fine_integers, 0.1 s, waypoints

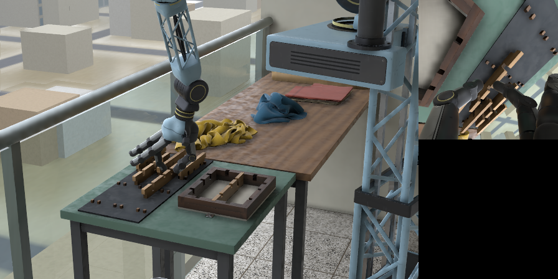R 689 -10 84, 26 6 -96, 63 75 22, 20, tips 0 -23 176, 30 122 159, 0 20 178, -30 123 159. Camera -656 1460 856, 59 -74 -32, -78 -63 0
68857,-1031,8377,10165,27241,2255,1954,0,-2259,17599,3034,12246,15904,0,2025,17795,-3034,12291,15866

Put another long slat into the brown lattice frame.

70848,-20,7905,13854,24951,1272,1911,0,-2180,17512,3034,12567,15587,0,1962,17772,-3034,12475,15689
